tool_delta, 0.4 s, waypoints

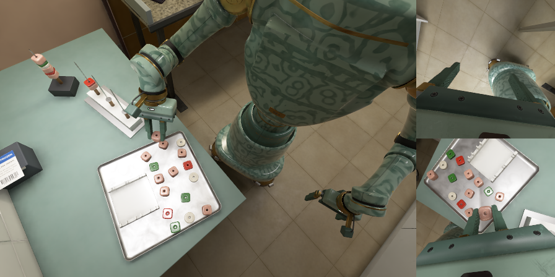R -129 538 247, -7 90 -44, -99 0 16, 28. L 458 740 63, 0 100 0, -84 0 54, 110. Base. Camera 1413, 4 91 41, 100 -5 0

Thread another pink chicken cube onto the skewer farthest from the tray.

R446561436492500518494 L500500500
